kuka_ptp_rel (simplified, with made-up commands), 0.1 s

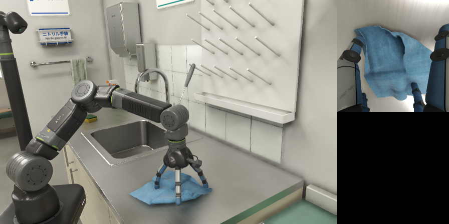R joints -46 48 -75 91 -132 -77 -27, 537 -30 16, 3 0 -100, -99 14 -3, 150, tips 0 -86 147, 113 0 131, 0 83 147, -115 0 129. Camera 486 -838 518, 3 96 -28, 100 -5 -6

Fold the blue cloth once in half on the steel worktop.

PTP_REL {A1 0.21, A2 0.13, A3 0.12, A4 -0.36, A5 0.06, A6 -0.13, A7 0.11}
